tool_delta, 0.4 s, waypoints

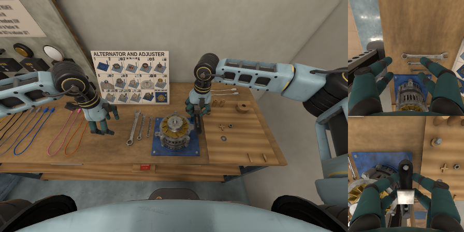R 103 440 340, 0 100 0, 100 0 0, 21, tips 18 -19 130, 19 18 130, -19 19 130, -19 -19 130. L -258 415 253, 0 100 0, 1 0 100, 55, tips 19 35 132, 19 -36 131, -19 -35 131, -19 35 131. Base. Head 0 54. Camera 578, 0 82 58, 100 0 0

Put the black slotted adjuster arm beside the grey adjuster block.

R500499499500500501501t500498500i500502500m500502500r500498500 L500500500500500500499t500501500i500500500m500500500r500500500 B500500500 E500500
